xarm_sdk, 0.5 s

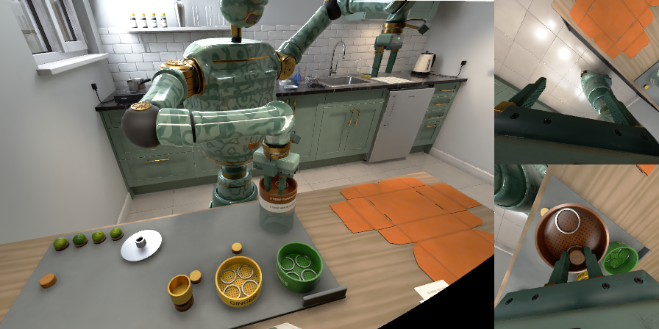R 443 -180 979, 1 1 -100, 94 34 1, 28. L 424 392 1232, 0 0 -100, 0 -100 0, 110. Base. Camera 781 -557 1366, -66 55 -51, 64 77 -2
right.set_servo_cartesian([442.6, -180.2, 978.9, 179.4, -0.3, 110.0])
right.set_gripper_position(219)
left.set_servo_cartesian([423.8, 392.4, 1232.0, -179.8, -0.1, 0.1])
left.set_gripper_position(850)
base.move(0.0, 0.0, 0.0)

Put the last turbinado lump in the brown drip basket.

right.set_servo_cartesian([442.2, -180.1, 983.6, 179.4, -0.3, 110.1])
right.set_gripper_position(335)
left.set_servo_cartesian([424.1, 392.5, 1231.7, -179.8, -0.1, 0.1])
base.move(0.0, 0.1, 0.0)
